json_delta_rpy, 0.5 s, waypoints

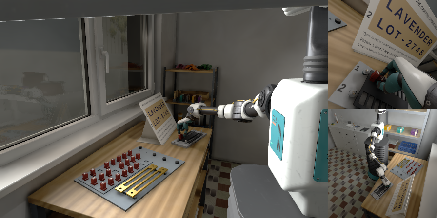R 383 -762 45, 2 -1 -100, 90 -44 2, 5, tips 15 31 124, 16 59 126, 7 44 70, -10 41 61, -21 39 56. Base. Camera 280 516 544, 17 -95 -25, -98 -18 2

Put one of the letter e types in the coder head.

{"arm": {"position": {"x": 0.6, "y": 1.4, "z": 21.5}, "grip": 0.28, "thumb": {"thumb_x": -0.1, "thumb_y": -14.0, "thumb_z": -0.4}, "index": {"index_x": -1.1, "index_y": 16.4, "index_z": -0.4}, "middle": {"middle_x": 0.0, "middle_y": 0.0, "middle_z": 2.0}, "ring": {"ring_x": 0.0, "ring_y": 0.0, "ring_z": 2.0}, "little": {"little_x": 0.0, "little_y": 0.0, "little_z": 2.0}}, "base": {"forward": 0.0, "left": -0.2, "turn_left": 0.0}}
